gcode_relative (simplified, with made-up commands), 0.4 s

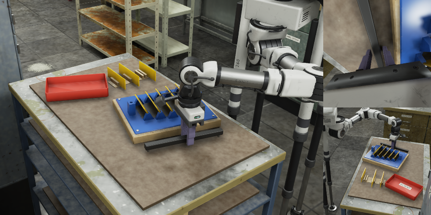R 706 0 35, -1 0 -100, -51 -86 0, 32. Base. Camera 1550 567 750, -67 -53 -52, -63 78 2

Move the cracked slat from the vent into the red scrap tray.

G91 G1 X0.4 Y0.4 Z42.6 A2.6 B0.5 C6.1 S29.4
